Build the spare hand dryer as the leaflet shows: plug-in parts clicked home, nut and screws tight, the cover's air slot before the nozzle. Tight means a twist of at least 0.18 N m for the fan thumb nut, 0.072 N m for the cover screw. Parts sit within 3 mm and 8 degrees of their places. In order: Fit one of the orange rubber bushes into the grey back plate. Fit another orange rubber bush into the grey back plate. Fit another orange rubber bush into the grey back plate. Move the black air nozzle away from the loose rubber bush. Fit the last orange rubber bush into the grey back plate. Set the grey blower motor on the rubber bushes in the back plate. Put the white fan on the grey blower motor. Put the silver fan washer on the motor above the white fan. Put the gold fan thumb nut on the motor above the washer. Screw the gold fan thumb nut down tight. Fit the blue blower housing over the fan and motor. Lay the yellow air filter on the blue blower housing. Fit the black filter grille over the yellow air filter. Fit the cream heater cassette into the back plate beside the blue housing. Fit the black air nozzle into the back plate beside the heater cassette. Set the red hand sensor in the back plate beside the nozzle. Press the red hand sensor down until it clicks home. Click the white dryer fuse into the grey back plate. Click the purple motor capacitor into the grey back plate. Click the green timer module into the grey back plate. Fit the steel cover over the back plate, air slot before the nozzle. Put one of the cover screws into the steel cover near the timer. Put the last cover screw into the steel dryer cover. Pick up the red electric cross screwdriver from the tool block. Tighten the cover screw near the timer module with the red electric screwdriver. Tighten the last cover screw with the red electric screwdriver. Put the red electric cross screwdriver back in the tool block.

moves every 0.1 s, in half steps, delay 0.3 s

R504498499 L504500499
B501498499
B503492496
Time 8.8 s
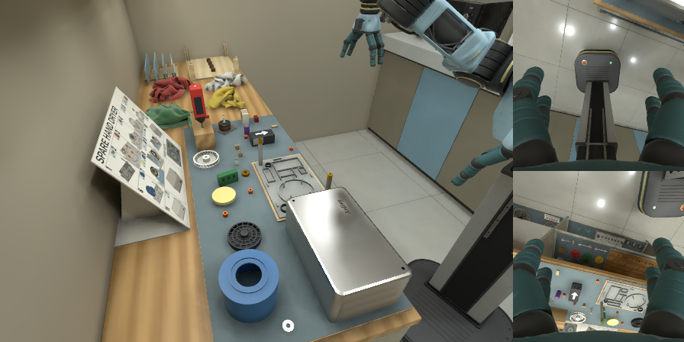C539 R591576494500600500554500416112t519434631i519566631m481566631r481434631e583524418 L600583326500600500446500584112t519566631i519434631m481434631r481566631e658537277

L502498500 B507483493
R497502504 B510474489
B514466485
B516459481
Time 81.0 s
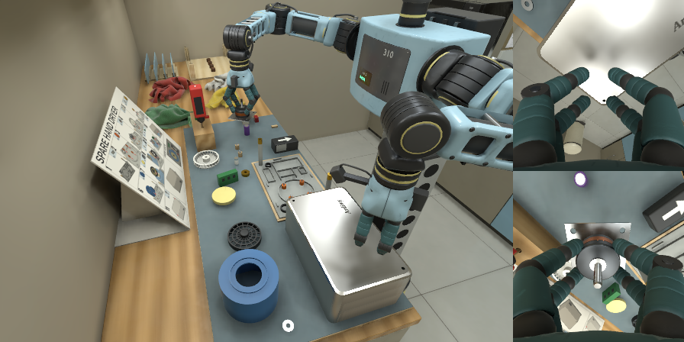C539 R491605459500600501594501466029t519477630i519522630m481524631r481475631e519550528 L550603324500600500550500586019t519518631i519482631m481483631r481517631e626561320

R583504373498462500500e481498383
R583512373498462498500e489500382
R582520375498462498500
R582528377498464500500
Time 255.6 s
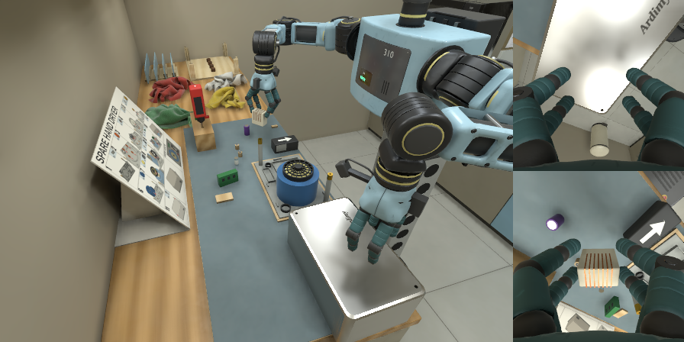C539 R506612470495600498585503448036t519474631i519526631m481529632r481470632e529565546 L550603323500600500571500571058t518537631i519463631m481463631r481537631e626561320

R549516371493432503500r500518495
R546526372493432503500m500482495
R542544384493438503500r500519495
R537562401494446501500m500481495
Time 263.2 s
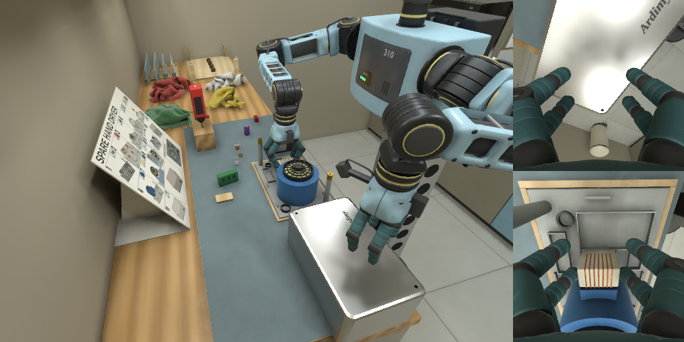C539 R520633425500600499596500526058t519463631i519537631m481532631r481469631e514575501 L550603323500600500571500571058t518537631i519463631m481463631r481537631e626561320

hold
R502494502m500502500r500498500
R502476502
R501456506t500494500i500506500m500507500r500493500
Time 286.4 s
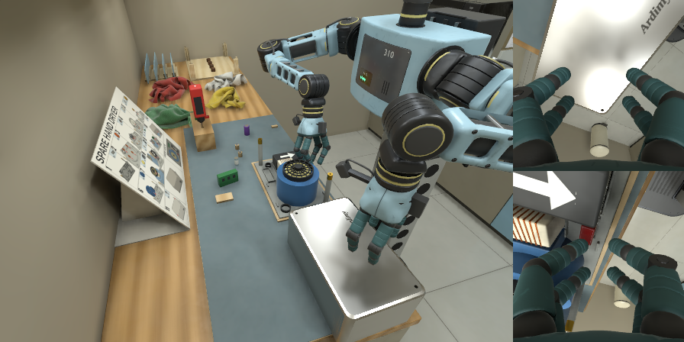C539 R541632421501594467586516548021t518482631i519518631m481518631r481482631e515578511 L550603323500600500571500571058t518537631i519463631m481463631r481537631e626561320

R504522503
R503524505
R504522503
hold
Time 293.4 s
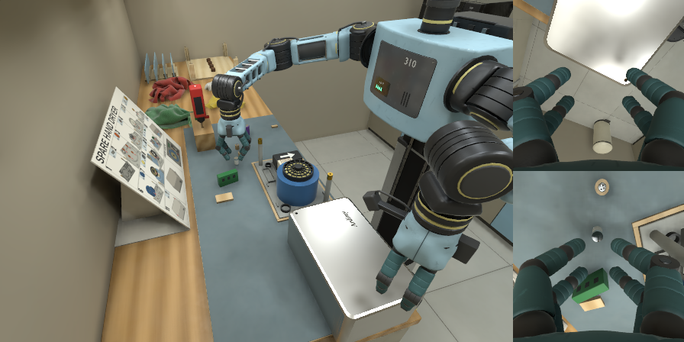C539 R481632432501600500600499491026t519478631i519521631m481521631r481479631e521573497 L556603304500600500571500571058t518537631i519463631m481463631r481537631e631561301

hold
R502510502
R502518502
R502524502
R502522502
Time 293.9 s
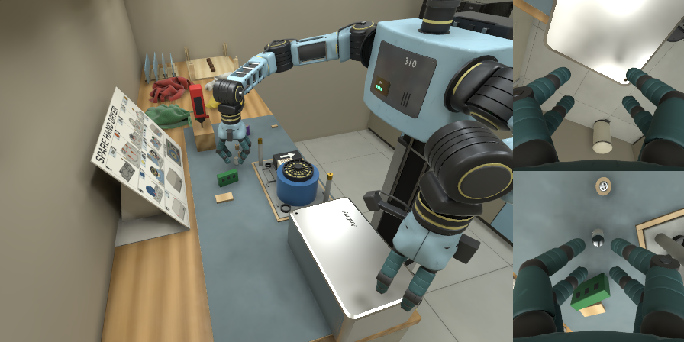C539 R481634432500600500600500491026t519478631i519521631m481521631r481479631e521574497 L556603304500600500571500571058t518537631i519463631m481463631r481537631e631561301

R502516502
hold
hold
Rt500505500i500495500m500495500r500505500
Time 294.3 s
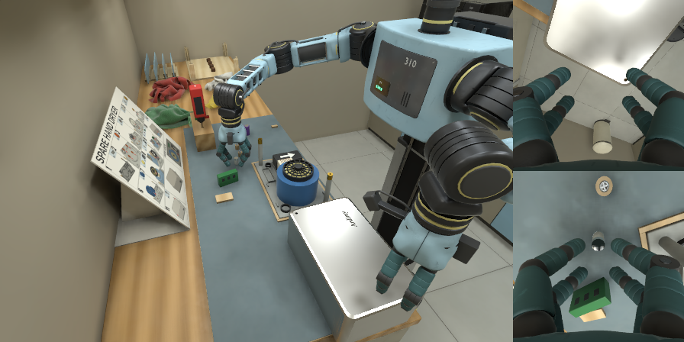C539 R481637432500600500600500491026t519478631i519521631m481521631r481479631e521576496 L556603304500600500571500571058t518537631i519463631m481463631r481537631e631561301

hold
Rt500505500i500495500r500505500
Rt500505500i500495500m500495500r500505500
Rt500505500i500495500m500495500r500505500
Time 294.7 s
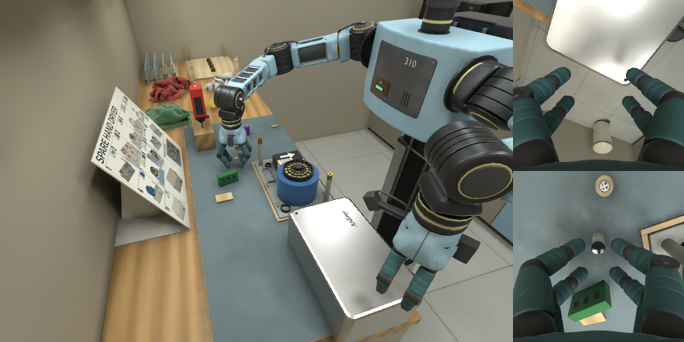C539 R481638432500600500600500491022t519481631i519519631m481519631r481481631e521576496 L556603304500600500571500571058t518537631i519463631m481463631r481537631e631561301

Rt500505500i500495500m500495500r500505500
Rt500501500i500498500m500499500r500501500
Rt500511495i500483492m500486493r500514493
Rt500519490i500471483m500474485r500526485
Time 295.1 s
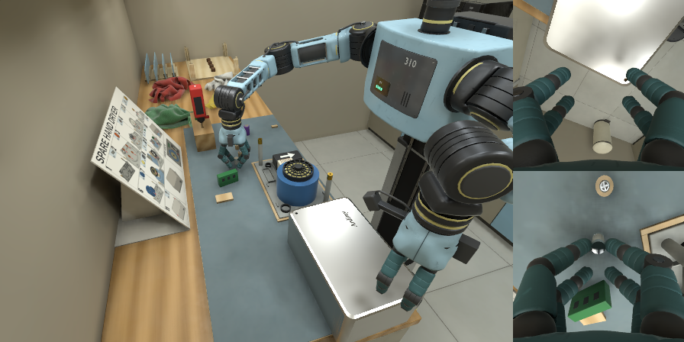C539 R481638432500600500600500491011t519486632i519514631m481513631r481487631e521576496 L556603304500600500571500571058t518537631i519463631m481463631r481537631e631561301

Rt500520489i500470482m500474484r500526484
Rt500519490i500471483m500480488r500521488
Rt500518491i500471484r500520488
hold
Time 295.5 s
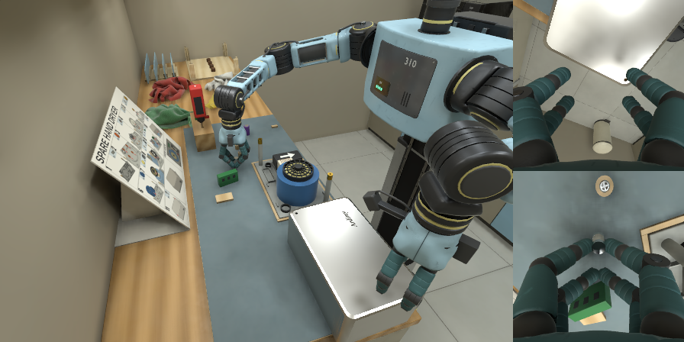C539 R481638432500600500600500491008t519489630i519512631m481505628r481495628e521576496 L556603304500600500571500571058t518537631i519463631m481463631r481537631e631561301

hold
R502476500
R504452501500502500500
R508416501500508500500
R516394501498516498500
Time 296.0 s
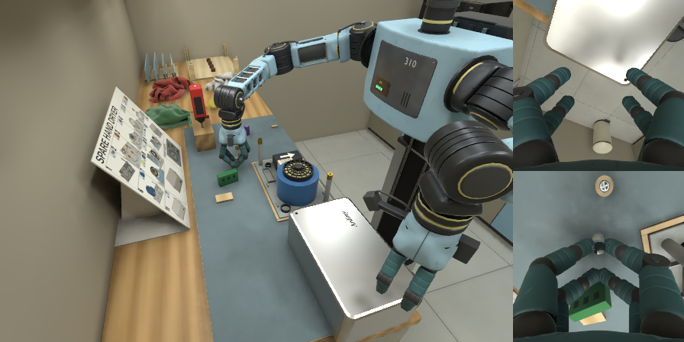C539 R481638432500600500600500491007t519489630i519512631m481505628r481495628e521576496 L556603304500600500571500571058t518537631i519463631m481463631r481537631e631561301

R528380501499530496500
R539380499497544493500e496452509
R549394499498556491500
R555412498496564489500
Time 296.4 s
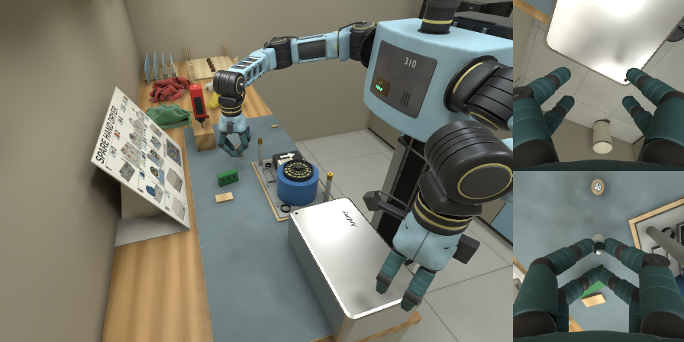C539 R482625431500600500599500486007t519489630i519512631m481505628r481495628e521572498 L556603304500600500571500571058t518537631i519463631m481463631r481537631e631561301

R558436497494568489500
R560454497492570490500
R560476497492572490500
R560494497491570492500
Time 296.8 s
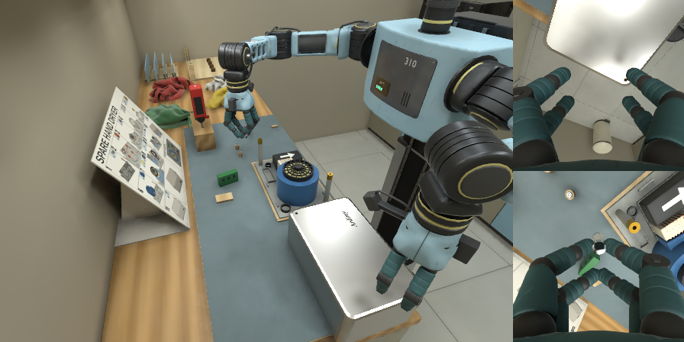C539 R490609431503600497590496457007t519489630i519512631m481505628r481495628e521566500 L556603304500600500571500571058t518537631i519463631m481463631r481537631e631561301

R555526498491564492500
R549550499493556493500
R535564500495538495500
R518560501
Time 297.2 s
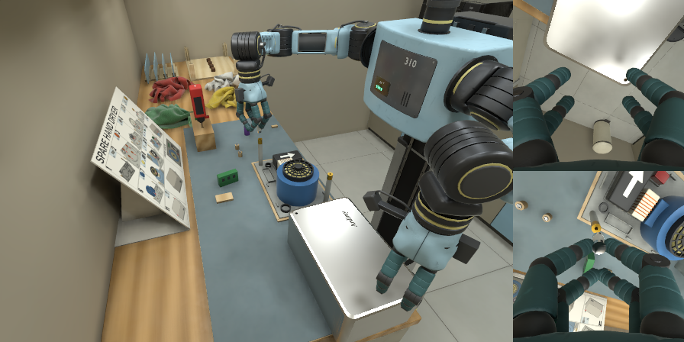C539 R499605429505599491567490426007t519489630i519512631m481505628r481495628e522565505 L556603304500600500571500571058t518537631i519463631m481463631r481537631e631561301

R508542501
hold
hold
hold
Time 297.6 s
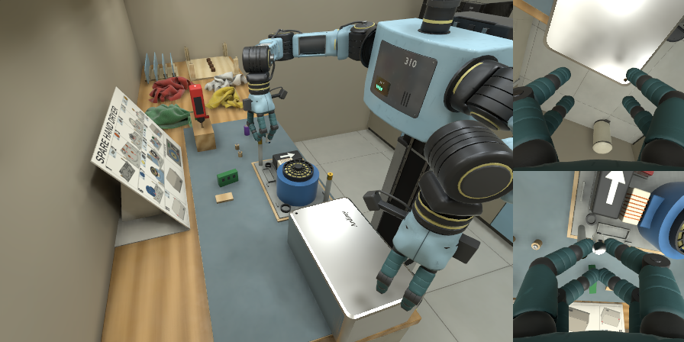C539 R504615429505599487550486414007t519489630i519512631m481505628r481495628e524570509 L556603304500600500571500571058t518537631i519463631m481463631r481537631e631561301

hold
R501508504496500497500
R501520504494500497500
R501530504
R502538502
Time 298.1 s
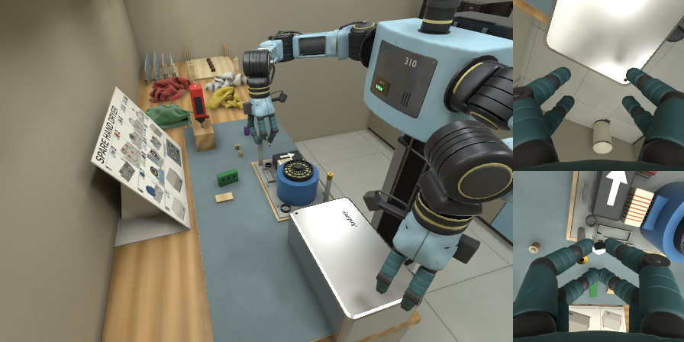C539 R504616429505599487550486414007t519489630i519512631m481505628r481495628e524570509 L556603304500600500571500571058t518537631i519463631m481463631r481537631e631561301

R502548502
R502560502t500517492i500471483m500481489
R502564502
R502560502
